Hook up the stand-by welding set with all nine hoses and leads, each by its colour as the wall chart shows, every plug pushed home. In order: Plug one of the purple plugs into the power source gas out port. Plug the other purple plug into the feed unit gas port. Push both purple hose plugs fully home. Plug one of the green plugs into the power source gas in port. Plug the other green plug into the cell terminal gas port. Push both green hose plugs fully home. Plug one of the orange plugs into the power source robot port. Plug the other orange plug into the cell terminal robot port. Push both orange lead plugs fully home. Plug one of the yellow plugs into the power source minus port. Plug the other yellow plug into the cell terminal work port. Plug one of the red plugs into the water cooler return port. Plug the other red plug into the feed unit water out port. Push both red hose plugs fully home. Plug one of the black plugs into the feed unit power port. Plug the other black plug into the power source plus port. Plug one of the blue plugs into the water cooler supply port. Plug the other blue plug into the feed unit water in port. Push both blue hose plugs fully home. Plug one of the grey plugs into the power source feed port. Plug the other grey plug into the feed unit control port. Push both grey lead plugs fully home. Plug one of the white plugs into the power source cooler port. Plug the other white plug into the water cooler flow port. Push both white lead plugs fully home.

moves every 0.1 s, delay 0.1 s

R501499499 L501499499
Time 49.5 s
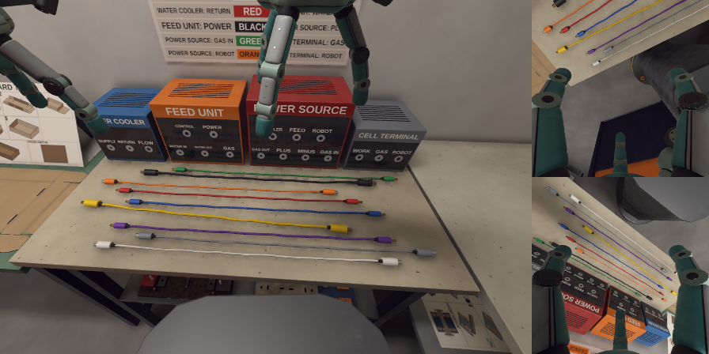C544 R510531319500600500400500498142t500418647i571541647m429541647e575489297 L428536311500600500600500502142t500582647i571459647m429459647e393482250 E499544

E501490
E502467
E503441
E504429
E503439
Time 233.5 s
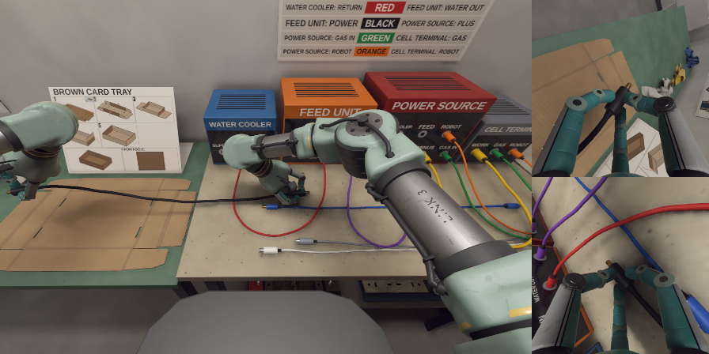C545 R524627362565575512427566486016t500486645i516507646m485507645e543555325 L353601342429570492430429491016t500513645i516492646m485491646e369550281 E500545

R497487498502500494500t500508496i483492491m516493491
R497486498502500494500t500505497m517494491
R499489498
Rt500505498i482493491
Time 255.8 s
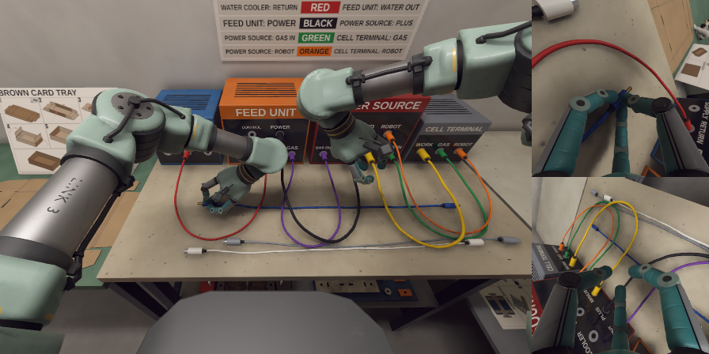C545 R563590348565576501424565500028t500478646i519511647m481511647e582520315 L461624350429570500430429500009t500510644i513495646m487495646e447547325 E500545

hold
hold
hold
L491495499t500499500m513502494
R499498499e500507502 L482491499i487502494e481498500
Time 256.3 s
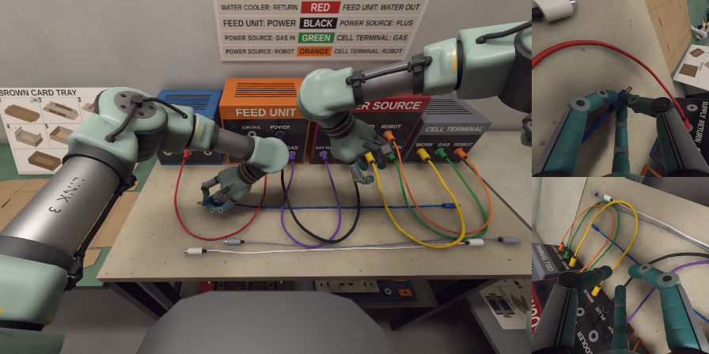C545 R563590348565576501424565500028t500478646i519511647m481511647e582520315 L461623350428570500430428500009t500510644i513495646m487495646e447547325 E500545

R498498499 L470485499
R496498499 L462481499
R495498499 L453477499
R494498499 L447474500
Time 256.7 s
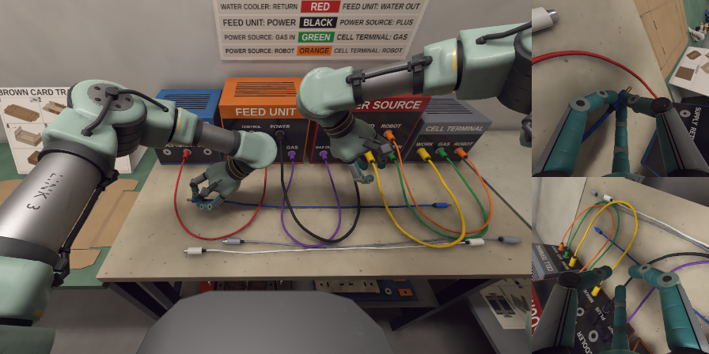C545 R563590348565576500424565500028t500478646i519511647m481511647e582520315 L453619350428570500430428500009t500510645i513494646m487494646e440544324 E500545

R493497498 L442474500
R492496498 L440475500e445489486
R490493498 L439478499
R488491498 L439480500
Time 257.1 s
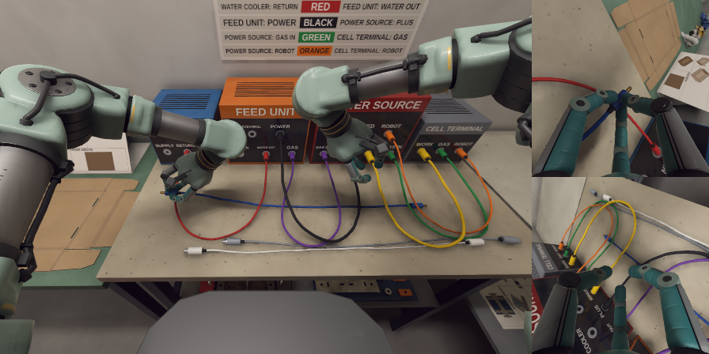C545 R561590348565576501424565500028t500478646i519511647m481511647e581520315 L436612350428570500430428500009t500510645i513494646m487494646e425538321 E500545

R486489498 L438482500t500499500m514502494
R484488498 L437484500t501500500
R484487498 L437485500i486502493
R483487498 L437486499e450508473
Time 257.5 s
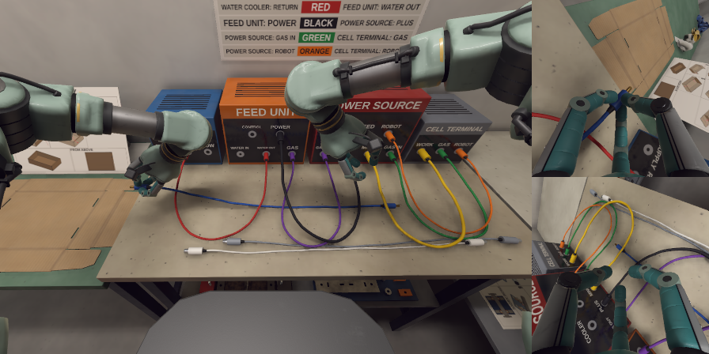C545 R557587347565576501424565500028t500478646i519511647m481511647e577517315 L417607351429570500430429500009t500510645i513494646m487494646e408536315 E500545

R483487498 L437486500m514502493
R482487498 L437486499t500501500
R480488498 L437487500
R478489497 L437488500501500501500i486502493
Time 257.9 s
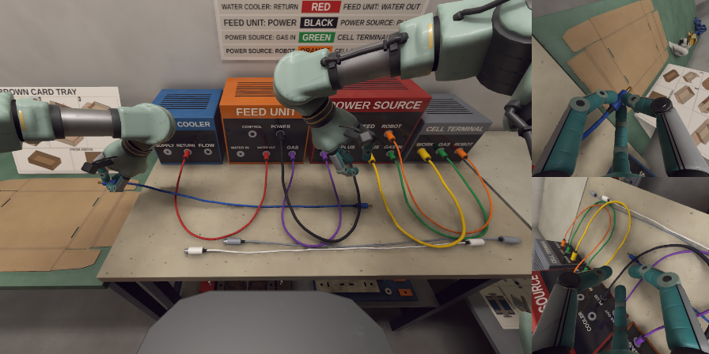C545 R551583347565576501424565500028t500478646i519511647m481511647e572514315 L398603351429570499430429500009t500510645i513494646m487494646e394537306 E500545

R473491496 L437490500
R469493496 L437493500
R464495496 L437495499
R460498496e461504505 L437496499
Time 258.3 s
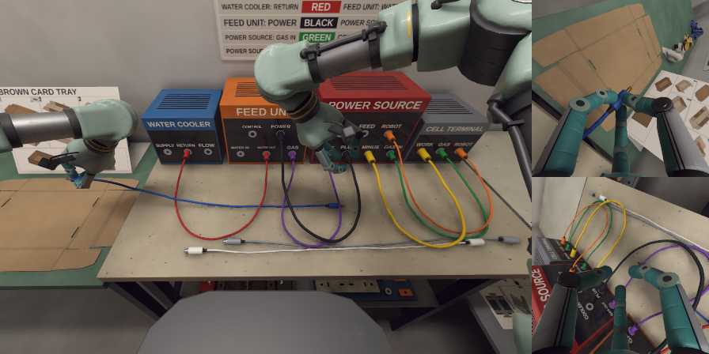C545 R543581347565576501424565499028t500478646i519511647m481511647e565511315 L378601351429570500430429500010t500510644i513494646m487494646e382541297 E500545

R458501496 L440497499
R457505496 L444497499
R458510497 L453498499
R460515497 L462498499
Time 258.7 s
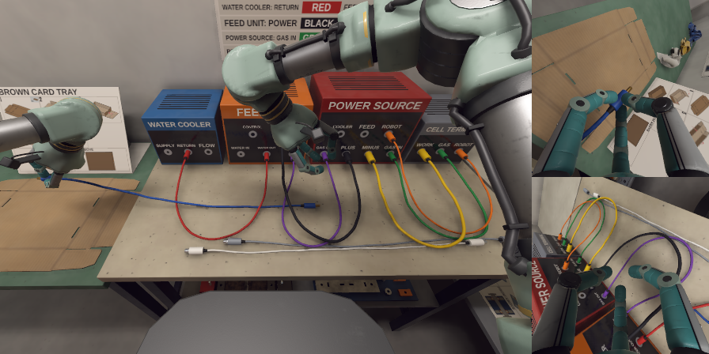C545 R529582346565576501424565500028t500478646i519511647m481511647e550513316 L358601352428570499430428500010t500511644i513494646m487494646e374547287 E500545

R465518497 L474498499
R471519497 L484497499
R479517498
R486514498
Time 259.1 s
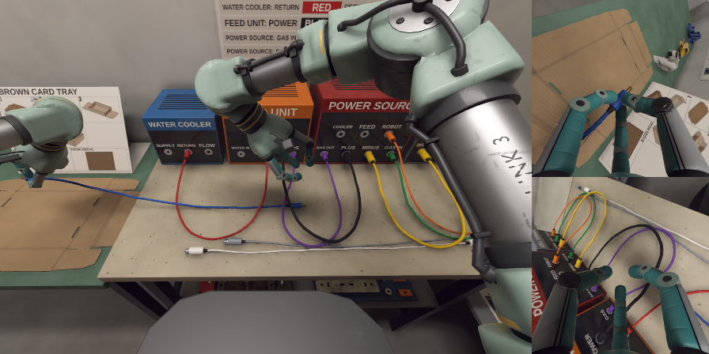C545 R519588345565576500424565499028t500478646i519511647m481511647e541517317 L351601352428570500430428500010t500511644i513494646m487494646e372548285 E500545

R492509499 L501498499
hold
hold
R501499498500501500500
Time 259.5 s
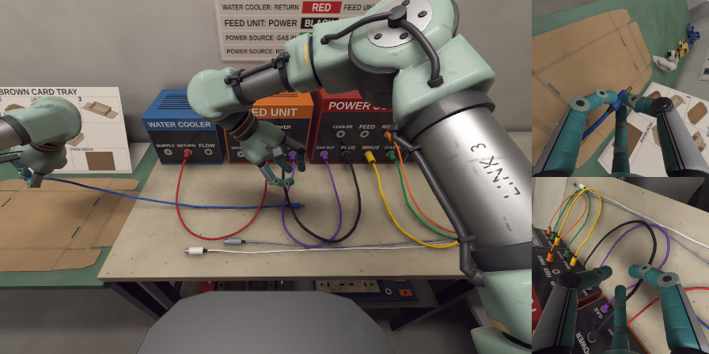C545 R516590345565576501424565500028t500478646i519511647m481511647e538519317 L351601352428570500430428500010t500511644i513494646m487494646e372549285 E500545

hold
hold
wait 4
R502499499 L503497499
L504497499
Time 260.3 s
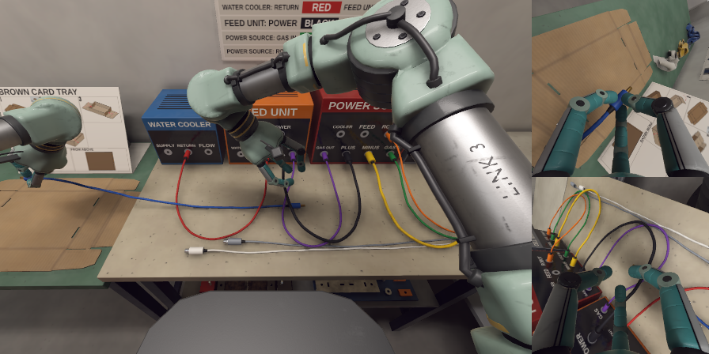C545 R516590345565576500424565500028t500478646i519511647m481511647e538519317 L351601352428570500430428500010t500511644i513494646m487494646e372549285 E500545

hold
R502499499 L503498498
hold
hold
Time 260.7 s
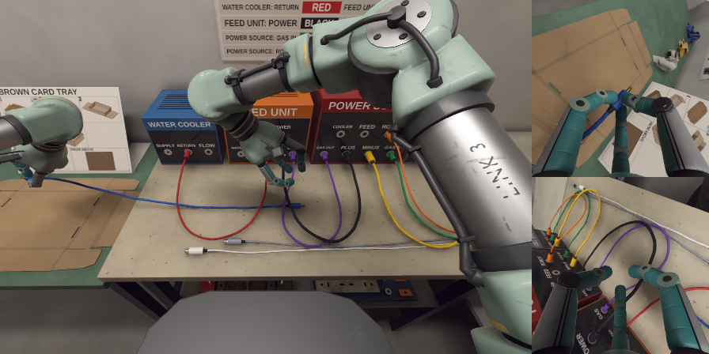C545 R516590345565576500424565500028t500478646i519511647m481511647e538519317 L352601352428570500430428500010t500511644i513494646m487494646e372548285 E500545

hold
B500501500
B500507500
B500518500
L499499499500500499500 B500532500
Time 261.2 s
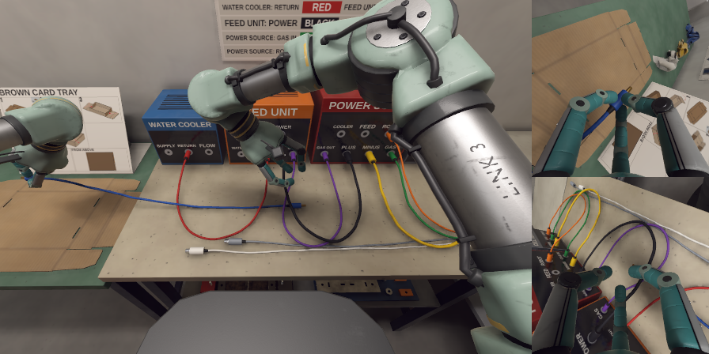C545 R516590345564576500424564500028t500478646i519511647m481511647e536519317 L351600352428569500431428500010t500511644i513494646m487494646e370549285 E500545

B500543500
Lm515502493 B500551500
B500556500
B500557500
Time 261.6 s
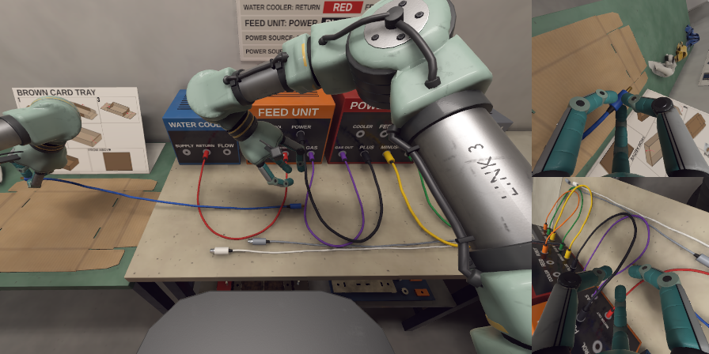C545 R516590345565576500424565500028t500478646i519511647m481511647e540519317 L351601352429570500430429500010t500511644i513494646m487494646e375549285 E500545

B500555500
B500549500
B500540500
B500529500
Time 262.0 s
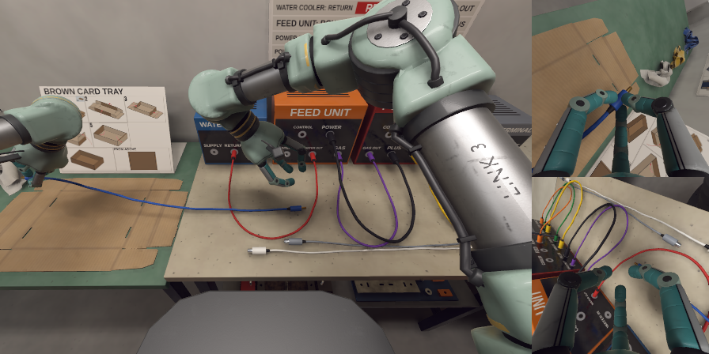C545 R517590345565576500424565500028t500478646i519511647m481511647e540519317 L352601352429570500430429500010t500511644i513494646m487494646e374548285 E500545

B500517501
hold
hold
hold
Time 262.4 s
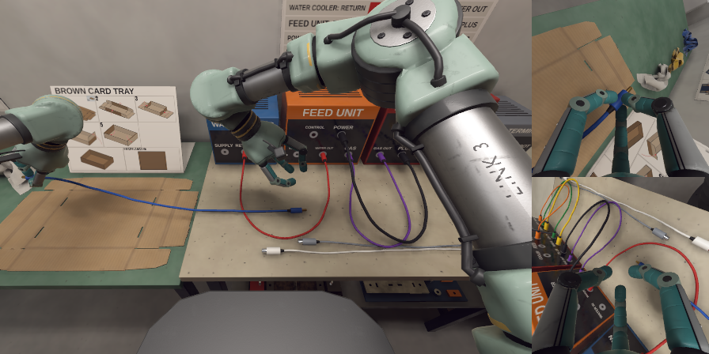C545 R517590345565576500424565500028t500478646i519511647m481511647e540519317 L353600352429570500430429500010t500510644i513494646m487494646e373548285 E500545

hold
hold
hold
hold
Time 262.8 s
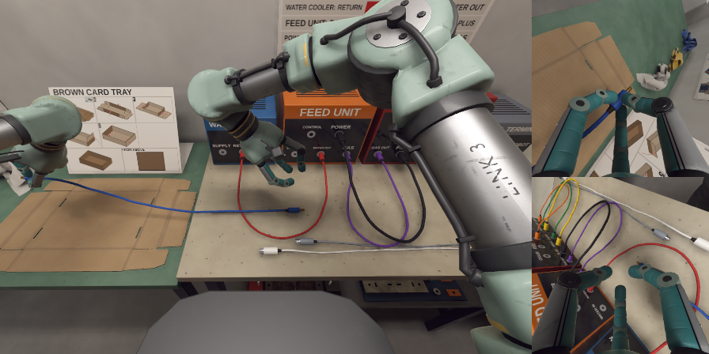C545 R516590345565576500424565500028t500478646i519511647m481511647e538519317 L351601352429570500430429500010t500511644i513494646m487494646e372548285 E500545

hold
hold
hold
hold
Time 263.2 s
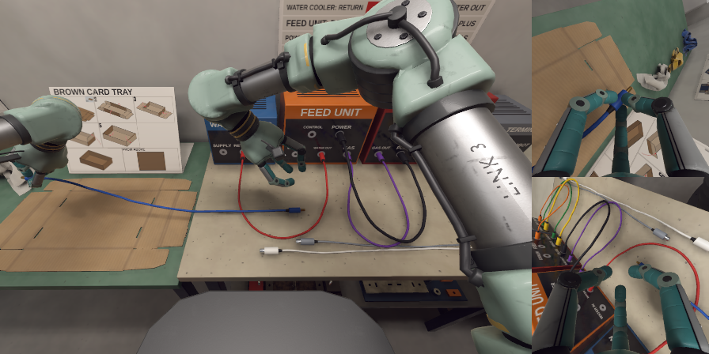C545 R517590345565576500424565500028t500478646i519511647m481511647e538519317 L352600352429570500430429500010t500511644i513494646m487494646e372548285 E500545

hold
hold
L501498498
hold
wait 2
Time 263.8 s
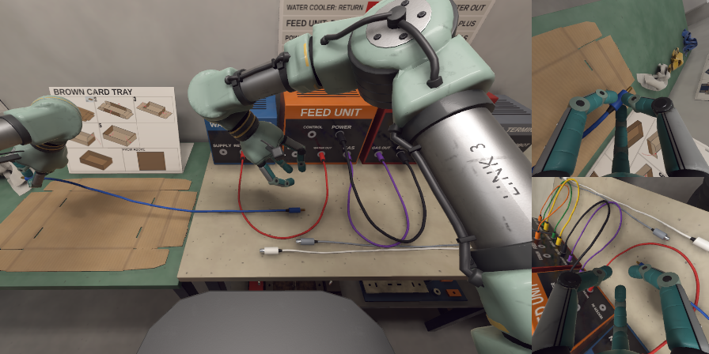C545 R516590345565576500424565500028t500478646i519511647m481511647e538519317 L352601352429570500430429500010t500511644i513494646m487494646e372548285 E500545

hold
hold
hold
L501498499
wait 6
R501506496500499500500
R500515493
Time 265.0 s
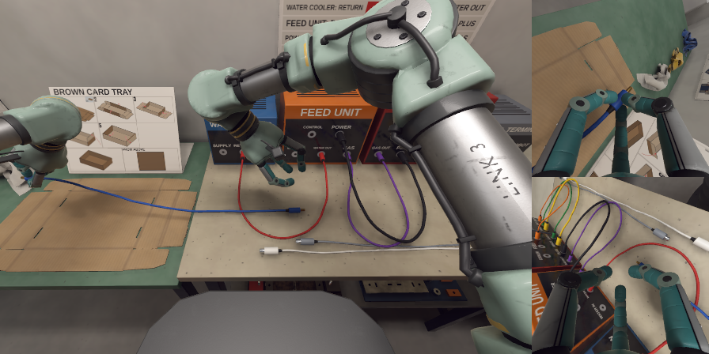C545 R516590345565576500424565500028t500478646i519511647m481511647e538519317 L351601352429570500430429500010t500511644i513494646m487494646e372548285 E500545

R500527490500498500500
R500536489500498501500
R500544489500497501500
R500548490500497501500
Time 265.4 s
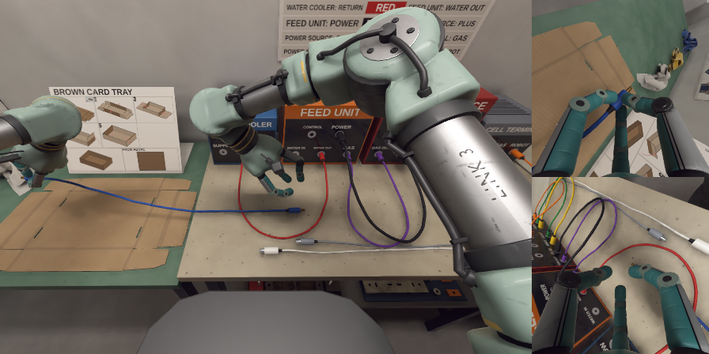C545 R516600343565576501424565498028t500478646i519511647m481511647e539525319 L351601352429570500430429500010t500511644i513494646m487494646e372548285 E500545

R500546492
R500540493500498501500
R500530495
R501520497e500523505
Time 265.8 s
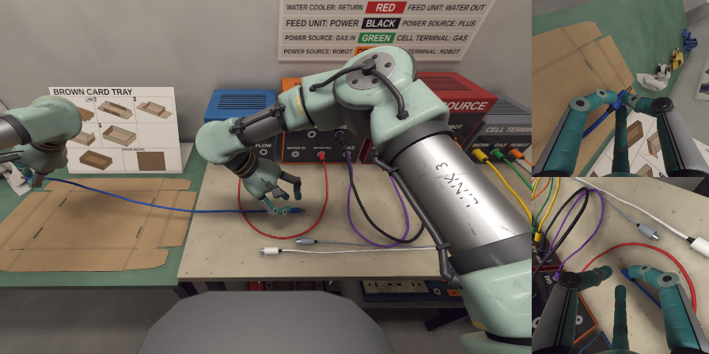C545 R516612341564576502424564497028t500478646i519511647m481511647e538533321 L351601352429570500430429500010t500511644i513494646m487494646e372548285 E500545

R501511498
hold
hold
hold
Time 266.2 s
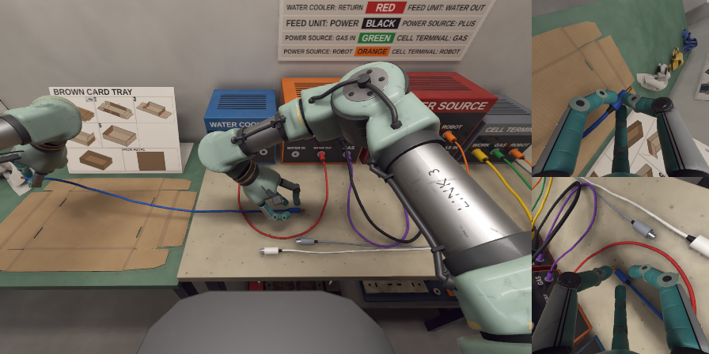C545 R516616341564577503423564496028t500478646i519511647m481511647e539538323 L351601352429570500430429500010t500511644i513494646m487494646e372548285 E500545

hold
hold
hold
hold
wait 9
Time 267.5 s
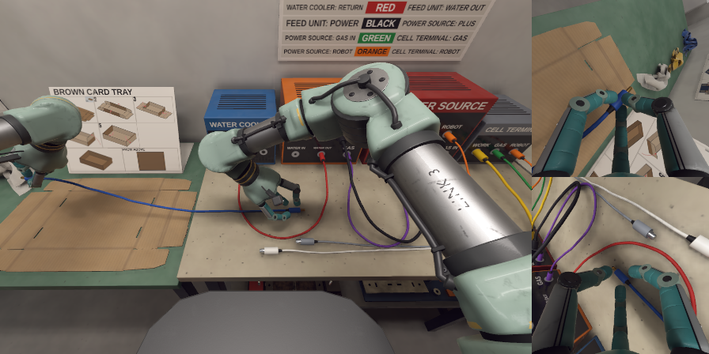C545 R516616341564577503423564496028t500478646i519511647m481511647e539538323 L351601352429570500430429500010t500511645i513494646m487494646e372548285 E500545

hold
hold
Lt500499500
hold
hold
hold
Lm514503493
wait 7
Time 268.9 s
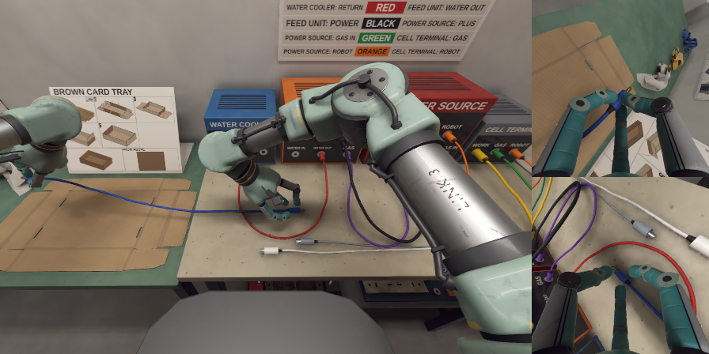C545 R516616341564577503423564496028t500478646i519511647m481511647e539538323 L351601352429570500430429500009t500510645i513494646m487494646e372548285 E500545

hold
hold
hold
hold
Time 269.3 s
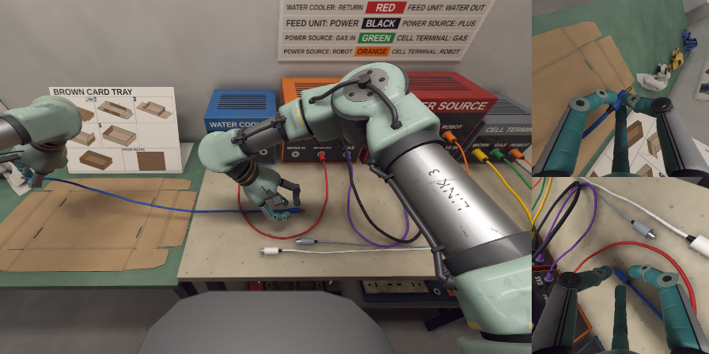C545 R516616341564577503423564496028t500478646i519511647m481511647e539538323 L351601352429570500430429500009t500510645i513494646m487494646e372548285 E500545

hold
R504504503500499500500t500502500i497499500m502499500
R507509508i496498499m503498499
R511517514500498499500t500506498i492496497m508495497
R513521517t500501500i498499500m502499500
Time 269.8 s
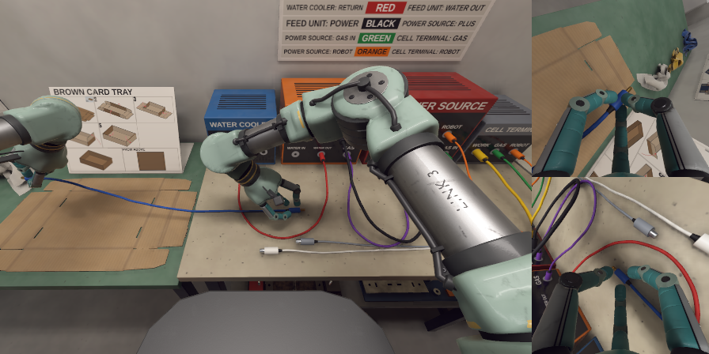C545 R517618342564577503423564496024t500479646i517510646m483510646e539539323 L351601352429570500430429500009t500510645i513494646m487494646e372548285 E500545

R511524515t500503499i496498498m504498498
R509523511501499500500t500499501i503502501m497502501
R505520506t500499501m497502501
R503515502i503502502
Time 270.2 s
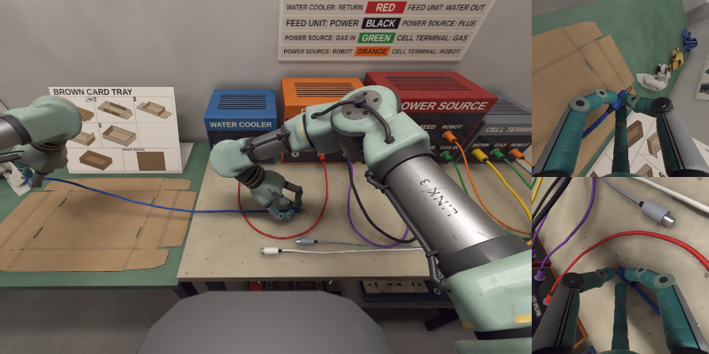C545 R520626347565576504424565495020t500481646i515509646m485509646e541547324 L351601352429570500430429500009t500510645i513494646m487494646e372548285 E500545

hold
Rt500504500i498498500m503498500
R501502499t500505500i496499501m503499501
R501502499t500505500m503499501
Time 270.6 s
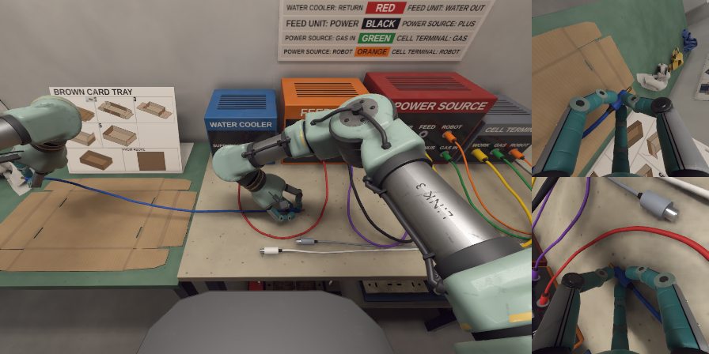C545 R520628347565576505424565495019t500482647i515507646m485508646e541549325 L351601352429570500430429500009t500510645i513494646m487494646e372548285 E500545

R501502499t500505500i500502501m501501501
Rt500501500i498501500m501501500
Rt500504498i493499497m505499498
Rt500507496i489497495m509497495
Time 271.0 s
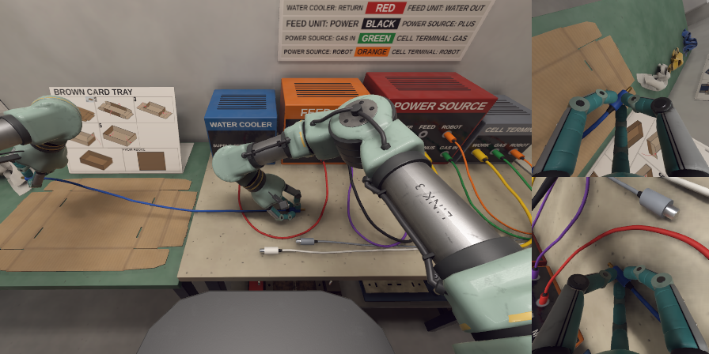C545 R520628348565576505424565495014t500486647i514505646m486506646e541549325 L351601352429570500430429500009t500510645i513494646m487494646e372548285 E500545

Rt500508495i488496494m511496494
Rm510497495
R500497498500500499500i489497495
R500494498500500498500t500507497
R499491498500500496500
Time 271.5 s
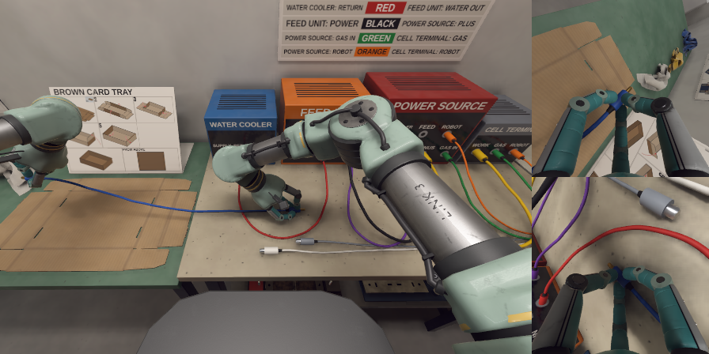C545 R520629348565576505424565495011t500487645i513505646m487505645e540550324 L351601352429570500430429500009t500510645i513494646m487494646e372549285 E500545

R498489498500500494500t500504499m511497495
R498487498501500493500i488496495
R497486498501500493500t500502499i488496494
hold
